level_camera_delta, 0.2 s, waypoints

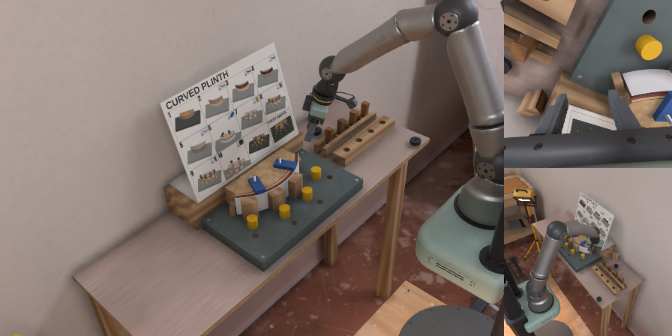R 104 978 1380, -29 96 5, -19 -1 -98, 53. Base. Camera 1958, -5 63 78, 100 7 0

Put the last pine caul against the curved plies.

R497508557501489505500 B500500500
